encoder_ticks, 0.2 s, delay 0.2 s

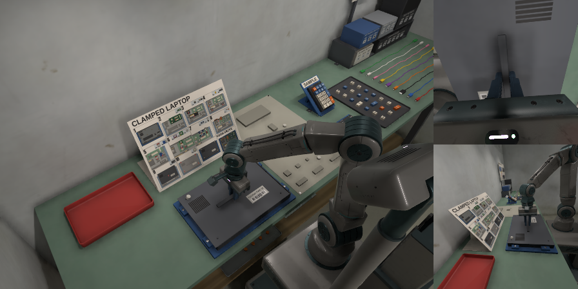R joints 17 4 54 120 -4 58 -54, 361 213 55, 0 0 -100, 100 5 0, 14. Torso joints 328. Base. Camera -131 597 986, 58 -37 -73, -56 -83 -2
2238,2091,2661,3413,2008,2707,1434,14,328,0,0,2048

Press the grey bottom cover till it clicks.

2239,2087,2660,3409,2012,2713,1429,0,328,0,0,2048
